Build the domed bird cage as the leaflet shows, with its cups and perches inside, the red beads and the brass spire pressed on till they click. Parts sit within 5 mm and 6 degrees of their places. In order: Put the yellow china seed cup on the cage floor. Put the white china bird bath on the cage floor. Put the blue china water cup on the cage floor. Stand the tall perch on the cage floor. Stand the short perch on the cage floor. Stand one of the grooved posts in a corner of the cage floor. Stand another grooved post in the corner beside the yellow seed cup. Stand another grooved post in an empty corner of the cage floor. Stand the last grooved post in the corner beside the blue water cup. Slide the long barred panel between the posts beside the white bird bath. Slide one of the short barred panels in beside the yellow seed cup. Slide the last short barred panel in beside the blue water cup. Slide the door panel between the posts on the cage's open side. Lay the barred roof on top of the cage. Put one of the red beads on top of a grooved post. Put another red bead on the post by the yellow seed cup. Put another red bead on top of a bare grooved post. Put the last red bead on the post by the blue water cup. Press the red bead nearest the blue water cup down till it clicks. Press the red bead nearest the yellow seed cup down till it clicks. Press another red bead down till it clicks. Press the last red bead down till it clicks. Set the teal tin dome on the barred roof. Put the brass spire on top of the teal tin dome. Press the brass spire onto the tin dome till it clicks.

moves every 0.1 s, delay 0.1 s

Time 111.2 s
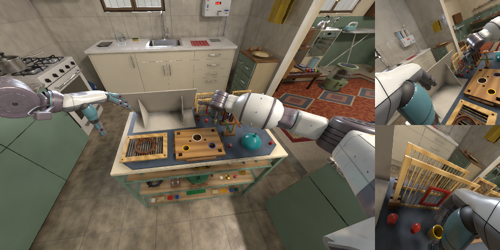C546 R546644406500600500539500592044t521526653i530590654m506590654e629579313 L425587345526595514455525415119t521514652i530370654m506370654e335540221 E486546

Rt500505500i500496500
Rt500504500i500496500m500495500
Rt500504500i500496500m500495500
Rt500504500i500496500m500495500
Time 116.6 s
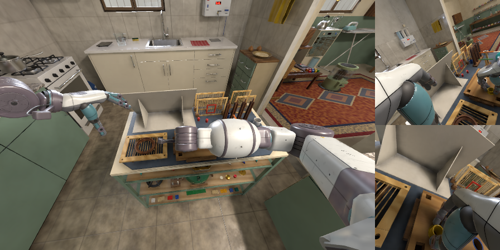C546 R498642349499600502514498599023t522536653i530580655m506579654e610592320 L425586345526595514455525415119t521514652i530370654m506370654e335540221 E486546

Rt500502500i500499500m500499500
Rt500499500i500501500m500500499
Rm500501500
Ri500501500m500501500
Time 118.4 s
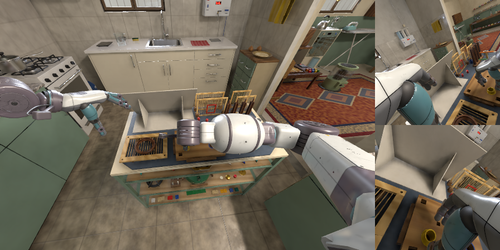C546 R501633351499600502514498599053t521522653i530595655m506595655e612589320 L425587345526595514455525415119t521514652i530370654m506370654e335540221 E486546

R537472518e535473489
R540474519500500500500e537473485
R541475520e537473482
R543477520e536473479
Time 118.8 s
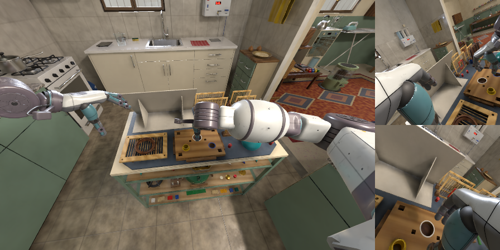C546 R516622359499600502514498599056t521520653i530596655m506597655e626578316 L425587345526595514455525415119t521514652i530370654m506370654e335540221 E486546

R544480520500499500500
R545482519500498500500
R547484517
R548487516499499500500
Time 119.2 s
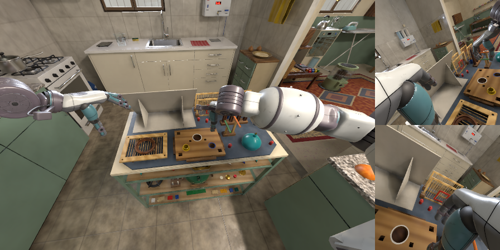C546 R536613367499600502512498599056t521520653i530596655m506597655e642567306 L425587345526595514455525415119t521514652i530370654m506370654e335540221 E486546

R549488515499499500500e531474468
R549489514500499500500e529474467
R550492513500499500500e527476465
R550494511500498500500
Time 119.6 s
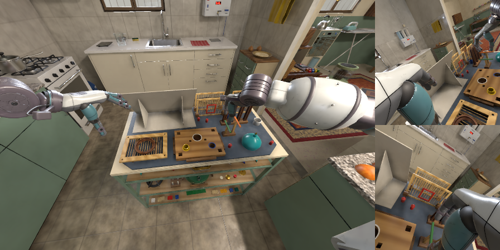C546 R557608374500600501510499599056t521520653i530596655m506597655e655556292 L425587345526595514455525415119t521514652i530370654m506370654e335540221 E486546

R551495511
R551497511500499500500
R551497511500499500500
R550499512500499500500
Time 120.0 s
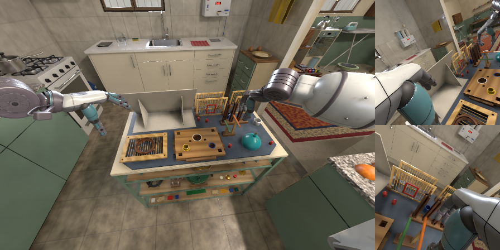C546 R579607379500600501508499600056t521520653i530596655m506597655e664548277 L425587345526595514455525415119t521514652i530370654m506370654e335540221 E486546

R550501514500499500500
R550504516500499500500
R548507519500499500500
R544512523
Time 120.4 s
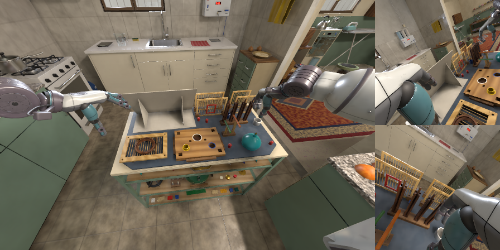C546 R601607385500600500506500600056t521520653i530596655m506597655e669542267 L425587345526595514455525415119t521514652i530370654m506370654e335540221 E486546

R538518527
R529527531
R520534532
R513539527
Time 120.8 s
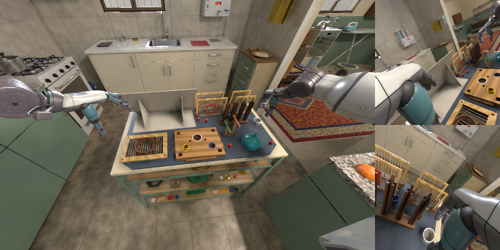C546 R616617397500600500505500600056t521520653i530596655m506597655e668543269 L425587345526595514455525415119t521514652i530370654m506370654e335540221 E486546

R509540519e492514517
R504534510
R500523504
R499513500
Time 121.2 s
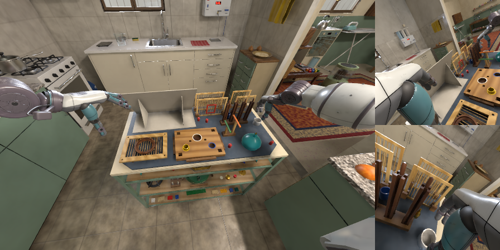C546 R619632404500600500505500600056t521520653i530596655m506597655e665549275 L425587345526596514455525415119t521514652i530370654m506370654e335540220 E486546

hold
hold
R499500499
R499502500
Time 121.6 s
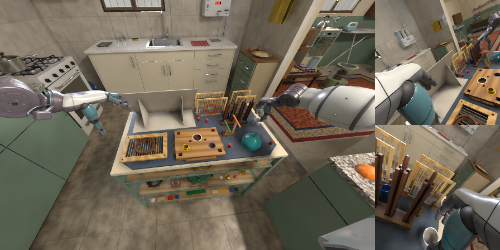C546 R619634404500600500505500600056t521520653i530596655m506597655e665551276 L425587345526595514455525415119t521514652i530370654m506370654e335540221 E486546

R500511500
R500520500500499499500
R500523500
R500520500
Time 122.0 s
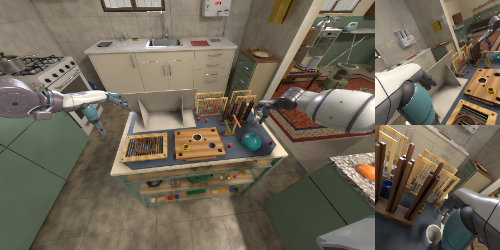C546 R619639404501600500505500600056t521520653i530596655m506597655e664552277 L425587345526595514455525415119t521514652i530370654m506370654e335540221 E486546

R500512500
hold
hold
hold
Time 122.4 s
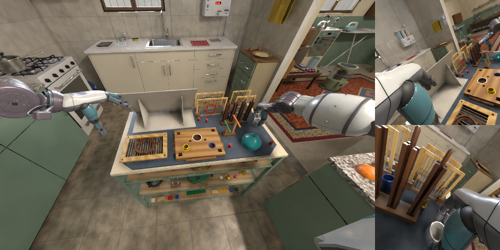C546 R619644404501600500505500600056t521520653i530596655m506597655e664554278 L425587345526595514455525415119t521514652i530370654m506370654e335540221 E486546

Rt500503500i500498500m500498500
Rt500506500i500495500m500495500
Rt500506500i500495500m500495500
Rt500505500i500495500m500495500
Rt500505500i500495500m500495500
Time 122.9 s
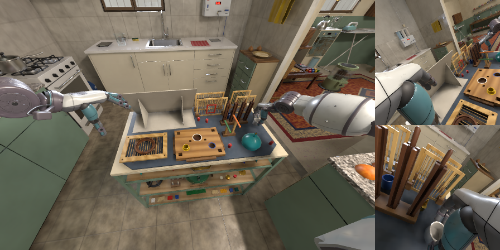C546 R619644404501600500505500600047t521525654i530592655m506592655e664554278 L425587345526595514455525415119t521514652i530370654m506370654e335540221 E486546

Ri500495500m500495500
Rt500500499i500499500m500495500
Rt500504499i500497499m500499499
Rt501511498i500494499m500499499
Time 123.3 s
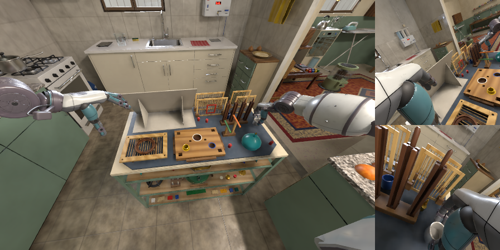C546 R619644404501600500505500600042t521526654i530588655m506588655e664554278 L425587345526595514455525415119t521514652i530370654m506370654e335540221 E486546

Rt501515497i500492498m500498498
R500499500t501515497i499491498m500496499
R500493500
R500487500
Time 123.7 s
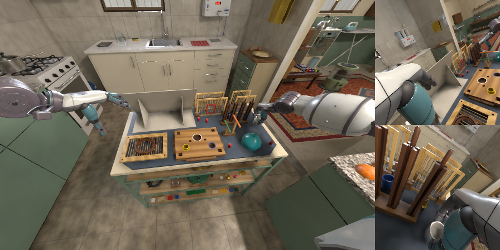C546 R619644404501600500505500600039t521528653i530588655m505588654e664554278 L425587345526595514455525415119t521514652i530370654m506370654e335540221 E486546

R500485500
R499487500
hold
R500498500
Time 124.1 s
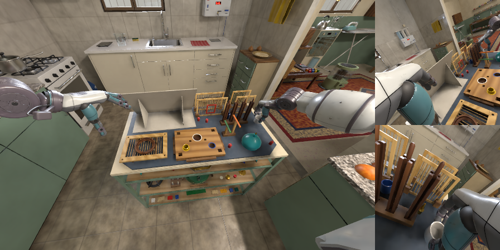C546 R619638404501600501505499600039t521528653i530588655m505588654e664552277 L425587345526595514455525415119t521514652i530370654m506370654e335540221 E486546

hold
hold
R500489499
R499476498
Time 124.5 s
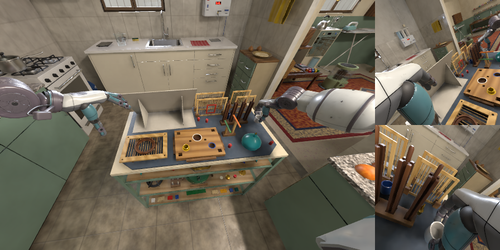C546 R619637404501600500505500600039t521528653i530588655m505588654e664552277 L425587345526595514455525415119t521514652i530370654m506370654e335540221 E486546

R497461495
R495454491
R490454483
R484459474
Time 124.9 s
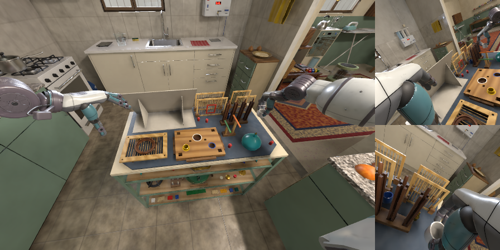C546 R618620401501600501505499600039t521528653i530588655m505588654e666547273 L425587345526595514455525415119t521514652i530370654m506370654e335540221 E486546

R478470465
R472482460
R464490463
R458492469
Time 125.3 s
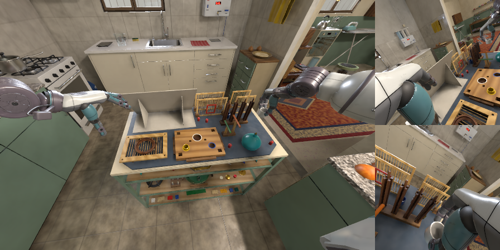C546 R607609386501600501505499600039t521528653i530588655m505588654e670540265 L425587345526595514455525415119t521514652i530370654m506370654e335540221 E486546

R452494477
R449495484
R447496489
R446496492500500501500e486518532
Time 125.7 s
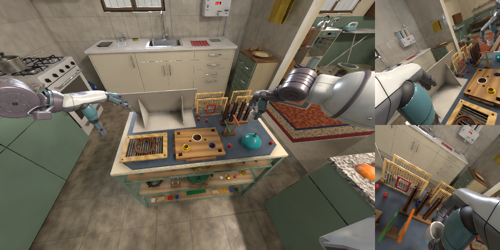C546 R587606377501600501505499600039t521528653i530588655m505588654e669542267 L425587345526596514455525415119t521514652i530370654m506370654e335540221 E486546

R446498494e483517536
R446499496500500500500
R446504495
R446507495
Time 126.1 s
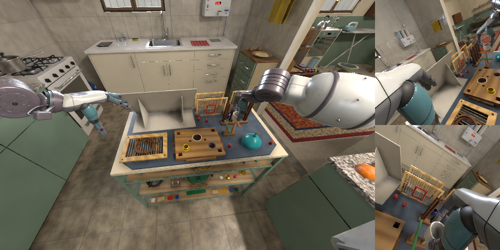C546 R563605374500600501505498600039t521528653i530588655m505588654e662550282 L425587345526596514455525415119t521514652i530370654m506370654e335540221 E486546

R447512495
R448515495e468524538
R450519495e467523535
R452522495t500513497e465524532
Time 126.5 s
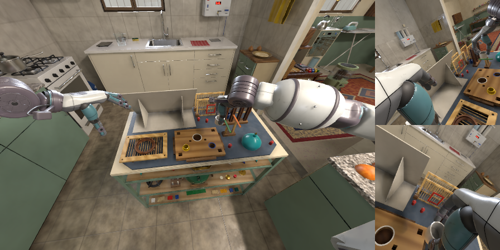C546 R540611372500600501505499600039t521528653i530588655m505588654e649561299 L425587345526596514455525415119t521514652i530370654m506370654e335540221 E486546

R454527494e464526528
R456530494e465527524
R462533495501500500500e468526519
R469534497e473524513
